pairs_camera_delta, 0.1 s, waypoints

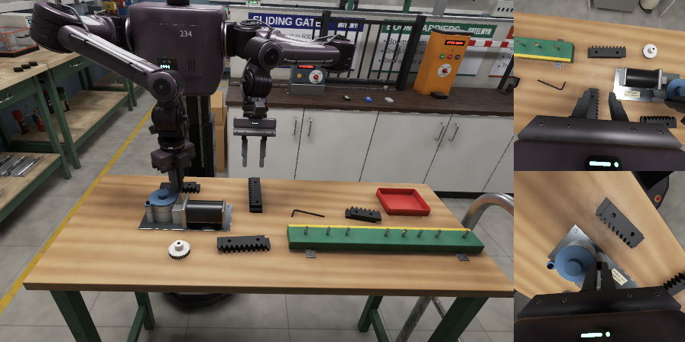R -228 39 855, -4 84 54, 63 -40 67, 9. L -10 -23 814, -4 98 18, -100 -3 -5, 35. Base. Camera 587, 5 -84 -54

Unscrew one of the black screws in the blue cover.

R: position x=+0 y=+0 z=+0 rotation rx=+2.0 ry=-43.1 rz=-27.5 grip=-9 | L: position x=+1 y=+0 z=+0 rotation rx=+0.0 ry=+0.0 rz=-0.1 | base forward=-1 left=+0 turn_left=+0.0
